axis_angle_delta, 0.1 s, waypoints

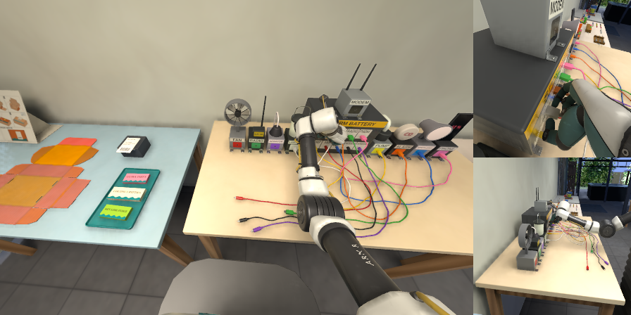R 677 -357 111, 48 2 -88, 3 -100 0, 12, tips 16 28 107, 18 65 107, 7 44 64, -10 43 57, -22 41 51. Base. Camera 96 4 582, 67 6 -74, 8 -100 -1

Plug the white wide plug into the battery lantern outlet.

position: -0.5 0.0 0.4; rotation: 0.81 0.50 -0.31 0.1; gripper: 1.3; thumb: 0.0 0.0 0.0; index: -0.1 0.2 0.0; middle: 0.0 0.0 0.0; ring: 0.0 0.1 -0.1; little: 0.0 0.0 0.0
base: 0.0 0.0 0.0
